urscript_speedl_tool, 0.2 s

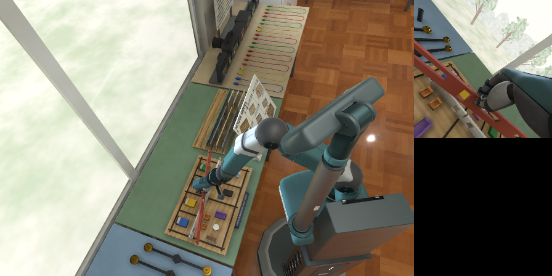R -174 1223 536, -3 100 3, -99 -4 17, 0, tips 16 39 124, 23 53 126, 4 55 125. Base. Camera 2203, -10 82 57, 99 12 0

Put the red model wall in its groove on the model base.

speedl(in_tool([0.000, 0.000, 0.000, 0.00, 0.00, 0.00]), a=5)
rq_move(254)
set_thumb([0.000, 0.000, 0.000])
set_index([0.000, 0.000, 0.000])
set_middle([0.000, 0.000, 0.000])
set_base([-0.172, -0.001, 0.06])
